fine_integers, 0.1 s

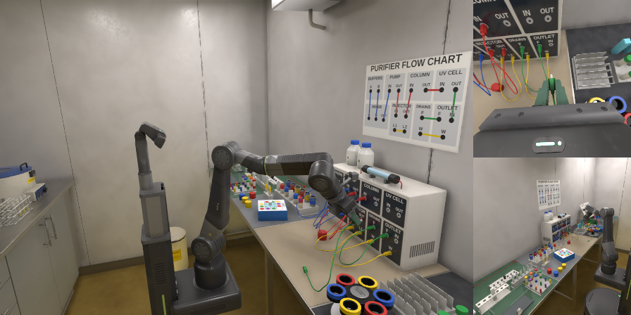R 522 -372 228, 62 0 -78, -2 -100 -1, 13. Base. Camera -108 -1119 683, 27 94 -23, 96 -28 -4
52190,-37225,22810,-29655,287,-10321,1269,0,0,0

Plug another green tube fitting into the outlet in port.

57031,-37342,18967,-30075,249,-9293,0,2,1,0
